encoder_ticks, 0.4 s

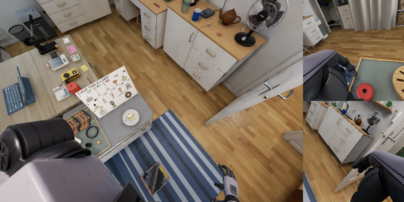R joints -20 30 97 59 -31 -36, 388 -375 158, 21 12 -97, 91 34 23, 96, tips 15 -12 123, 26 106 124, 5 106 125, -16 106 122, -40 102 103. L joints -58 8 83 11 -65 -148, -255 370 60, -14 31 -94, 88 47 3, 31, tips 15 -15 124, 23 -78 126, 5 -43 74, -11 -41 66, -27 -38 59. Torso joints 639. Base. Head 44 67. Camera 202 40 1008, 28 27 -92, 69 -72 0
1822,2393,3151,2722,1699,1639,96,15,-12,123,26,106,124,5,106,125,-16,106,122,-40,102,103,1393,2142,2989,2168,1307,367,31,15,-15,124,23,-78,126,5,-43,74,-11,-41,66,-27,-38,59,639,0,0,2048,2549,2812

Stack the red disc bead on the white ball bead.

1822,2394,3151,2722,1699,1638,96,15,-12,123,26,105,124,5,106,125,-16,106,122,-40,102,103,1418,2140,2945,2169,1326,361,31,15,-15,124,24,-79,126,5,-43,74,-12,-41,65,-27,-38,59,639,0,0,2048,2549,2812
